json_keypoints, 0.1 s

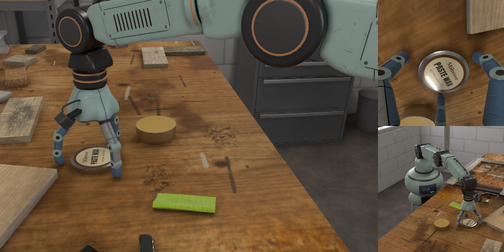R 687 113 16, 1 0 -100, 98 -21 1, 126, tips 0 -71 147, 61 35 146, -61 35 146. Camera 148 537 401, 54 -73 -43, -80 -60 1
{"arm": {"points": [686.3, 112.1, 136.3, 616.0, 127.9, 15.7, 758.7, 97.4, 16.8], "thumb": [0.0, -71.3, 146.5], "index": [61.3, 35.4, 146.5], "middle": [-61.3, 35.3, 146.5]}}

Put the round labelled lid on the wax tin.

{"arm": {"points": [687.2, 112.1, 130.3, 616.9, 128.0, 9.6, 759.8, 97.4, 10.9], "thumb": [0.0, -71.5, 146.0], "index": [61.6, 35.6, 146.4], "middle": [-61.6, 35.6, 146.4]}}
